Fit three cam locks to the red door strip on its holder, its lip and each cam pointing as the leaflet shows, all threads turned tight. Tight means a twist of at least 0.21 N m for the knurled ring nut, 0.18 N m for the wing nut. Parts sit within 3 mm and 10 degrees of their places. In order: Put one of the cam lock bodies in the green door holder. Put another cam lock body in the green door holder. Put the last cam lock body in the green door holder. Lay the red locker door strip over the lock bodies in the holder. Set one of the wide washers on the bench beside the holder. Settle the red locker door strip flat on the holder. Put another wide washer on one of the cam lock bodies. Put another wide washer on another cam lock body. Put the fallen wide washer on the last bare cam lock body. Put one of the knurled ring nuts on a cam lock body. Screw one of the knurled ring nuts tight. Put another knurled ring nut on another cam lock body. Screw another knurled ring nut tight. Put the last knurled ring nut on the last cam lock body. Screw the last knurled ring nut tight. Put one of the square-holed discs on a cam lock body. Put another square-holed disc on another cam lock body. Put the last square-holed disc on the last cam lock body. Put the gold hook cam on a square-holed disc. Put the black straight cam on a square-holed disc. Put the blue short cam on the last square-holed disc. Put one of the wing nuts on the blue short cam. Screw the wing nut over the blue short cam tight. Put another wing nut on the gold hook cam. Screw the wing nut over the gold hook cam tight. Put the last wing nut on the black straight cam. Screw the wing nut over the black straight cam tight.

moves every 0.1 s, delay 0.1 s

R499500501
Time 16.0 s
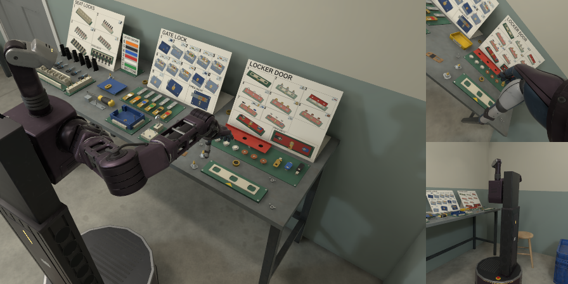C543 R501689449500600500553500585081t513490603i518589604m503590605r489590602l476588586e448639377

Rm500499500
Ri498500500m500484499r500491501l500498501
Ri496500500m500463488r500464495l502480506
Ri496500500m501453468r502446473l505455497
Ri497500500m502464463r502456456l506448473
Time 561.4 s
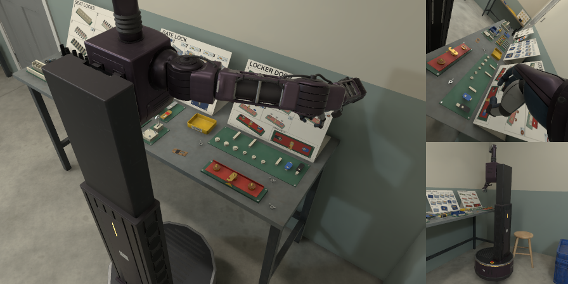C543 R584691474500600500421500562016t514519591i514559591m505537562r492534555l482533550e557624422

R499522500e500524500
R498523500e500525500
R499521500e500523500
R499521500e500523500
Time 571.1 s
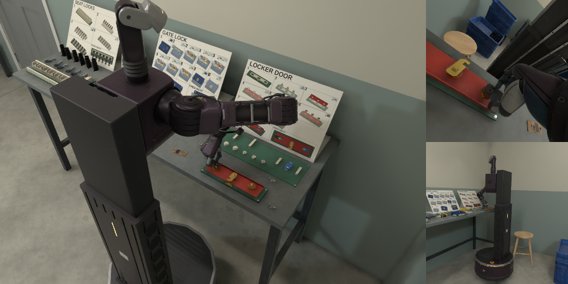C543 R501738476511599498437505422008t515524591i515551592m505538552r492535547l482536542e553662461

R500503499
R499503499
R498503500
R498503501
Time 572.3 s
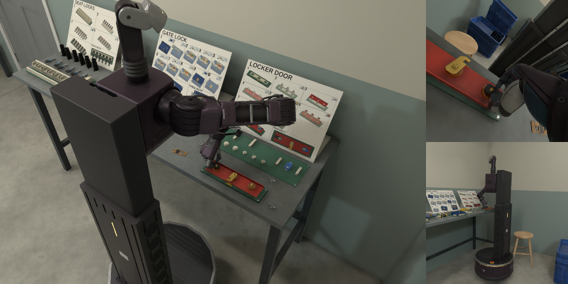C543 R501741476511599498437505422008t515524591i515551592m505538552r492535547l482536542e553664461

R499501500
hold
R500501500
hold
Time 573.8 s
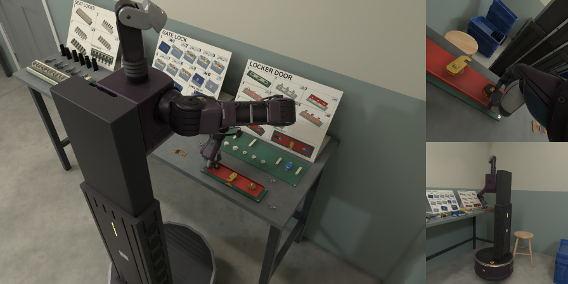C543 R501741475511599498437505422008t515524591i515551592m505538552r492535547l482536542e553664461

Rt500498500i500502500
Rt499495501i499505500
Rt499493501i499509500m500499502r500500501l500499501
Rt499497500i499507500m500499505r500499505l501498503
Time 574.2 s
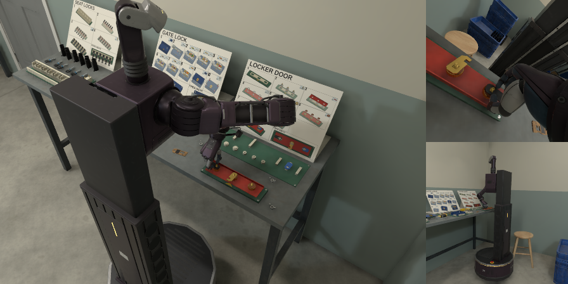C543 R501741475511599498437505422012t515521592i515554592m505538552r492535547l482536542e553664461

Rm500500506r500499504
Rt500501499m500500505l500499505
Rt500501499m500500505r500498503l500499504
hold
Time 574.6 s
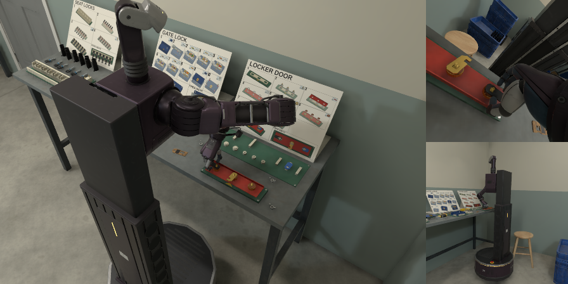C543 R501741475511599498437505422017t514519591i514560592m505537559r492534551l482533547e553664461

Rm500500503r500499503l500499502
hold
Rl500500501
Rt500499500i500501500r500501501
R499495500
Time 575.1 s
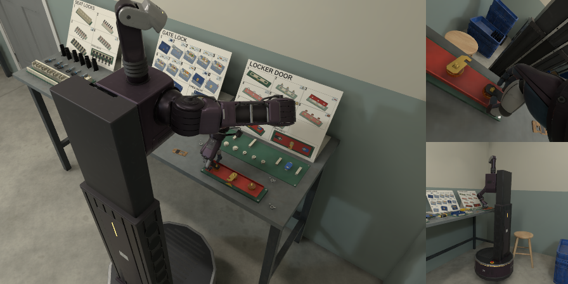C543 R501741475511599498437505422016t514519591i514560592m505537562r492533554l482532550e553664461

R499488500
R499477500500502500500e504484496
R501467500500506500500e507477490
R512460501501514500500
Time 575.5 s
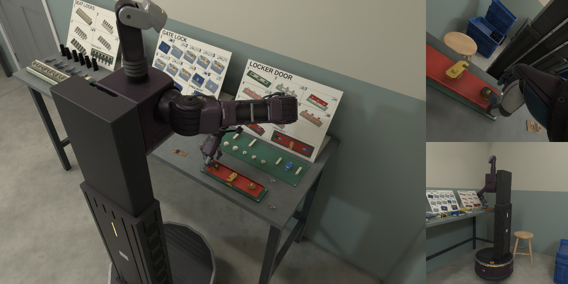C543 R501733476511599498435506425018t514519591i514561592m505537562r492534555l482533550e554658459

R526460502501522500500
R543470503502529500500
R554485503502534500500
R561494503502537501500
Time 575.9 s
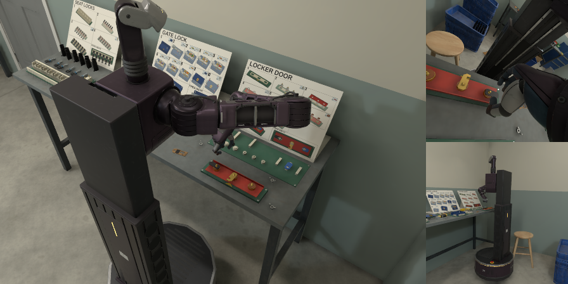C543 R516721476509600497412507453018t514519591i514561592m505537562r492534555l482533550e559650438

R562496503502539501500
R561495503503539501500
R560496504503539501500
R560496504503538501500
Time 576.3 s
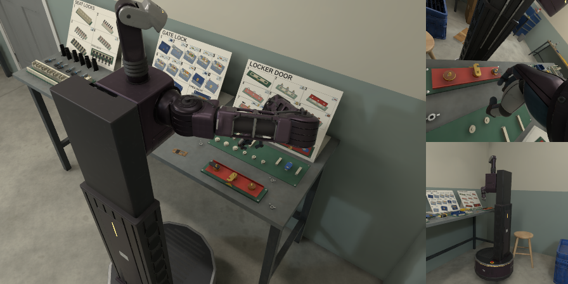C543 R541719477505600497400505506018t514519591i514561592m505537562r492534555l482533550e557649420

R560496503502536502500
R556496503502531502500e499498494
R550497503502525501500
R541497503501519500500
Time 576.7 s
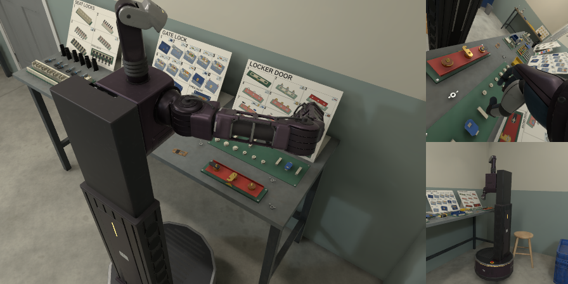C543 R564718478500600499412501548018t514519591i514561592m505537562r492534555l482533550e556649417

R531498503501513500500
R521498502501508500500
R512499501500504500500
R505499501500502499500
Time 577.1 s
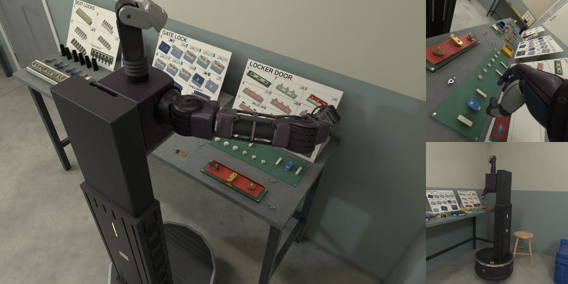C543 R574717478499600500420500559018t514519591i514561592m505537562r492534555l482533550e557649419

hold
hold
hold
R499497500
R499491500e500492501
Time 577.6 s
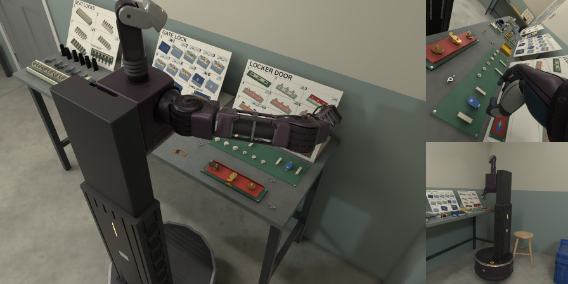C543 R574717479500600500420500560018t514519591i514561592m505537562r492534555l482533550e557649419

R499483500e500483501
R498476500e500475501
R498471500e500473500
R499468500e500473499
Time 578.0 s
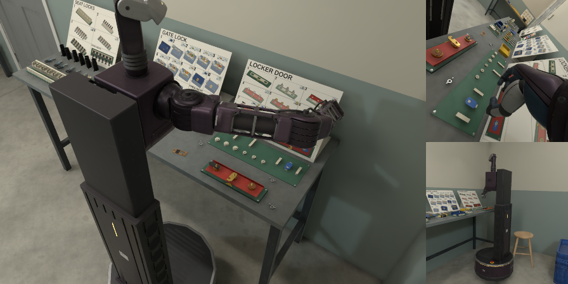C543 R574710479500600500420500560018t514519591i514561592m505537562r492534555l482533550e557641419

R499470500e500474500
R499475500e500476501
R499481500e500477503
R499489500e501486503
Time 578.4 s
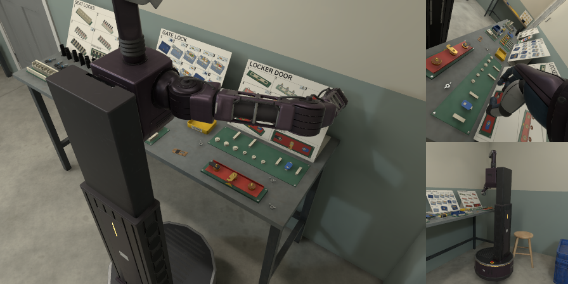C543 R574699479500600500420500560018t514519591i514561592m505537562r492534555l482533550e557631419

hold
hold
hold
R498499500
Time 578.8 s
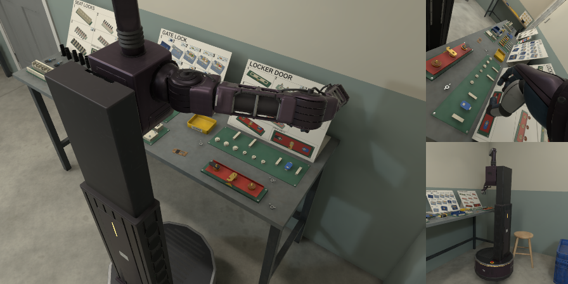C543 R574697479500600500420500560018t514519591i514561592m505537562r492534555l482533550e557629419

hold
hold
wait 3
R499505500
R499513500
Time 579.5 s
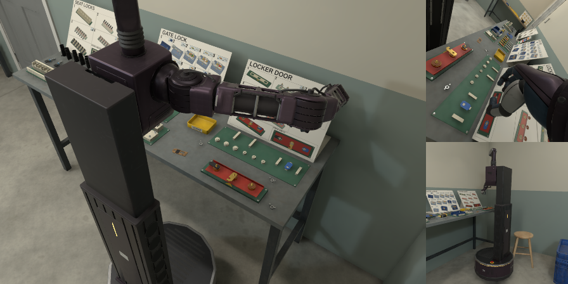C543 R574697479500600500420500560018t514519591i514561592m505537562r492534555l482533550e557629419

R499526501
R499537501
R499550500500500500500
R499558500
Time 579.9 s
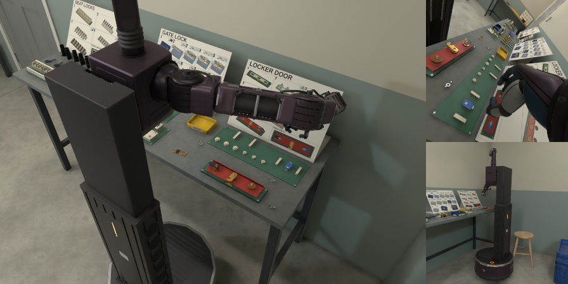C543 R574712479500600500420500560018t514519591i514561592m505537562r492534555l482533550e557635424

R499560500
R498554500500500500500
R498545500
R498535500
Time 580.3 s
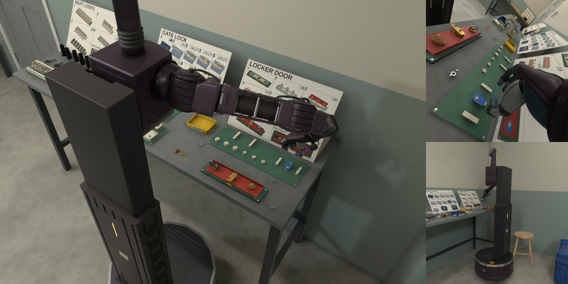C543 R574732479499600500420499560018t514519591i514561592m505537562r492534555l482533550e555649435

R499523500
R499514500
R499506500
hold
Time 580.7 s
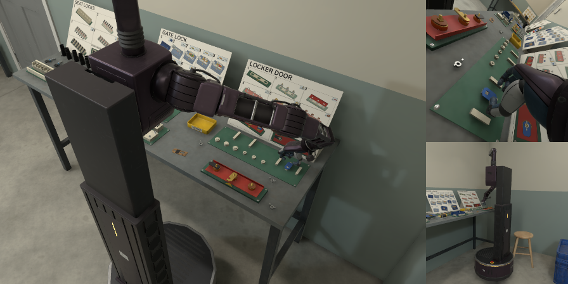C543 R574741479499600500420499560018t514519591i514561592m505537562r492534555l482533550e553656439

hold
hold
hold
R499502500
R499505500500499499500
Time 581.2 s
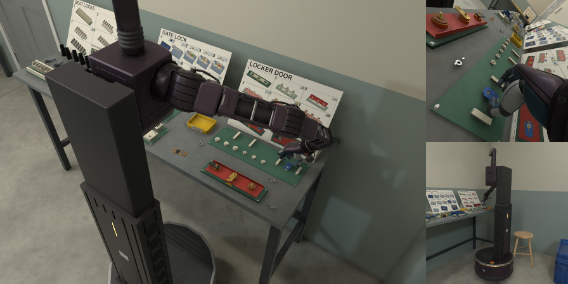C543 R574742479499600500420500560018t514519591i514561592m505537562r492534555l482533550e553656439

R499508500
R499509501
R499507500
R499505500
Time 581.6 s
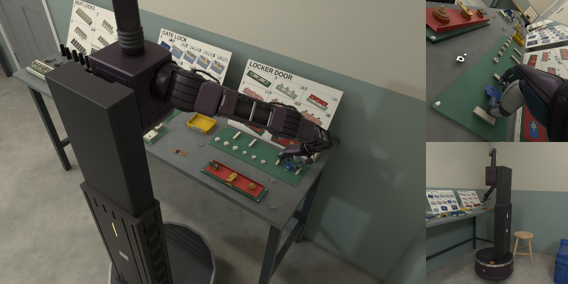C543 R574745479500600500419500559018t514519591i514561592m505537562r492534555l482533550e551659442

hold
hold
hold
Rt500505500i500495500
hold
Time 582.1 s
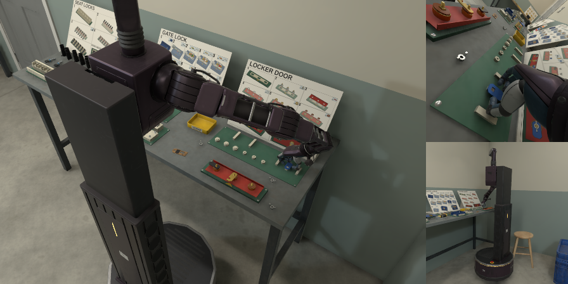C543 R574746479500600500419500559016t514519591i514560592m505537562r492534555l482533550e550660443

Ri500495500
Ri501495500
Ri501495500
Rt501502500i501495500
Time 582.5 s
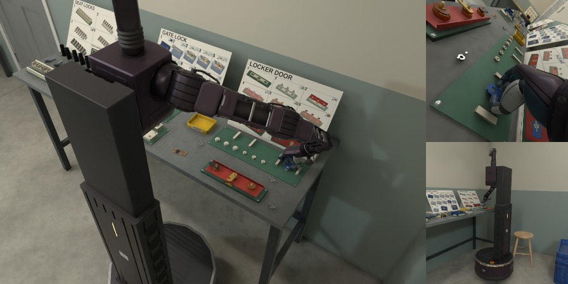C543 R574746479500600500419500559010t514523591i515554592m505537562r492534555l482533550e550660443

Rt500500499i500498499
Rt500503498i500497498m500500498r500500499l500500499
Rm500500497r500500498l501500498
Rt501506498i501494498r500500497
Rt501506498m500500497l501500498
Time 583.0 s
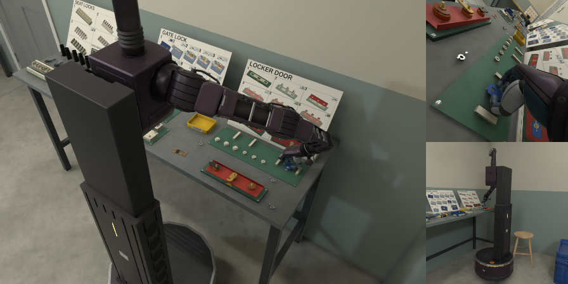C543 R574746479500600500419500559009t514523591i515553592m505537560r492534553l482533548e550660443

Rt501507497i502492497r500500498l500500498
Rm500500497r500500498l500500498
hold
R498497500m500500497r499500498l501501498
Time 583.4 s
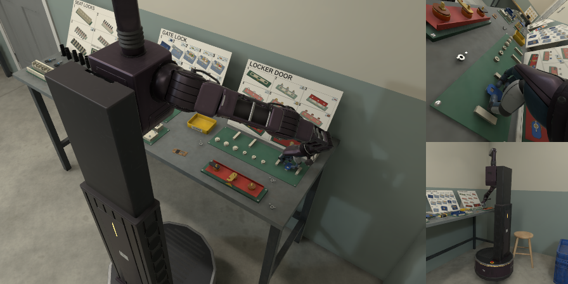C543 R574746479500600500419500559009t515523591i516553592m505537557r492534551l482533546e550660443

R498491500
R497481498500503500500i500492496m500500498r500500498l500501498
R494471495500508500500
R485470488501518500500m500501498r500501498
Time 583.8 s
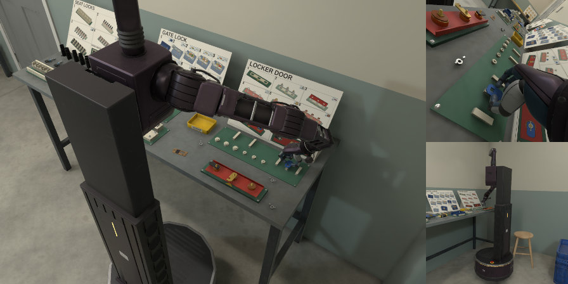C543 R574740478500600499422501563009t515523591i515553592m505537554r492534549l482534544e554653435

R474477480501529500500e505462438
R466486475501538500500
R465494474500542500500
R468497476500542500500
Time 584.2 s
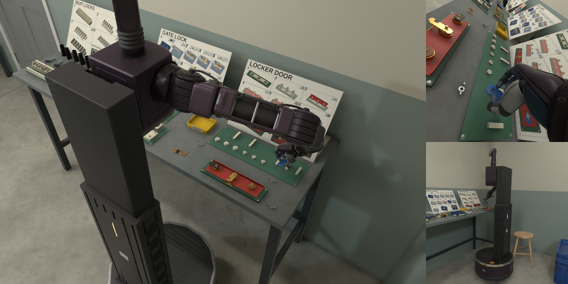C543 R562733469501600500459501591010t515523591i515553592m505538553r492534548l482534544e553640411

R471499478501540501500
R472499480501539501500
R471499479501540500500e490491478
R470498478500539500500e489498480
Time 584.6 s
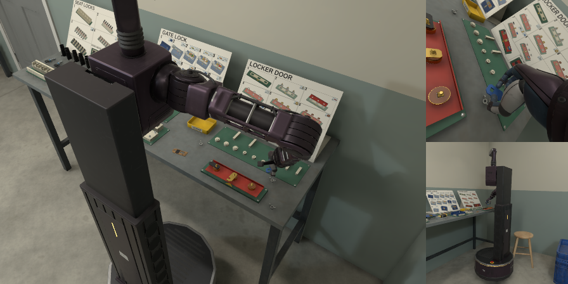C543 R551733461500600501514499599010t515523591i515553592m505538553r492534548l482534544e549635400

R469499475499537500500e491502484
R472501477500532500500e494506494
R475504481500526499500e499509501
R480507485500518499500e500512504
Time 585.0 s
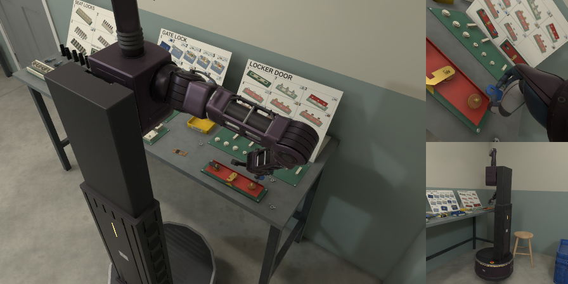C543 R539734451500600500556500583009t515523591i515553592m505538553r492534548l482534544e547637396

R489509493500509500500e500512505
R496508498500503500500
R499505500
hold
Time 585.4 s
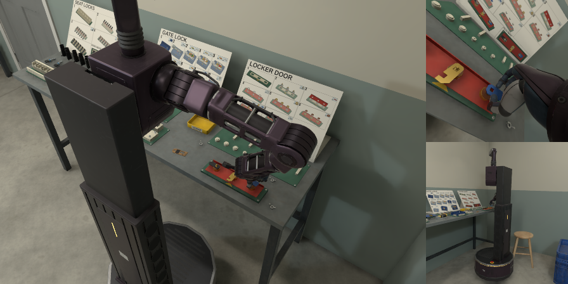C543 R537737449500600500563500578010t515523591i515553592m505538553r492534548l482534544e547640398

R499501501
hold
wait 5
R500500502t499507497r500501499l500501499
hold
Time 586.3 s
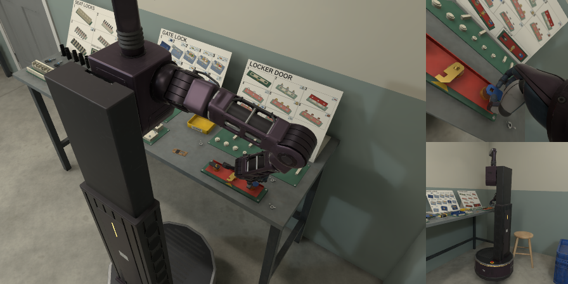C543 R537737449500600500562500578010t515523591i515553592m505538553r492535547l482534543e547640398

hold
hold
hold
hold
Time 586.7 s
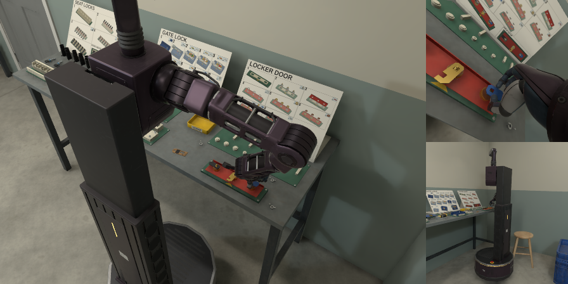C543 R537737450500600500562500578010t514523591i515553592m505538553r492535547l482535543e547640398

hold
R500500500501500502500
R500500500503500506500
R501500499506500509500
R501500499508501511500
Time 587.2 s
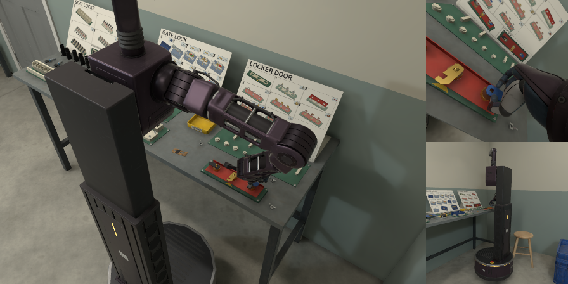C543 R537737450494600505562501578010t514523591i515553592m505538553r492535547l482535543e547639397

R501500499507501510500
R501500500504500507500
R500500500
R499500500501500501500
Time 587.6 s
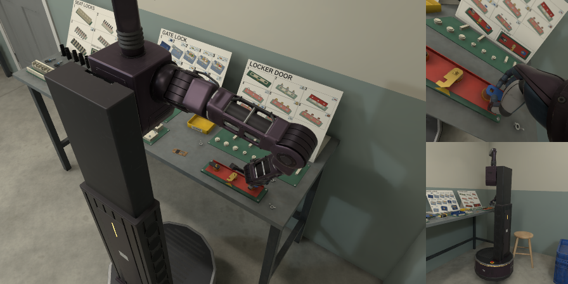C543 R537737449483598511563502578010t514523591i515553592m505538553r492535547l482535543e546637395

hold
hold
R500500501
hold
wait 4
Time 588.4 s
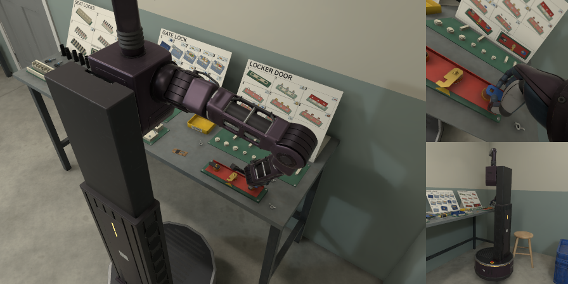C543 R537738449483598512563501578010t514523591i515553592m505538553r492535547l482535543e546637395

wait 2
R499500501500500501500
R499501501
R499502501
R499502501
R500503501
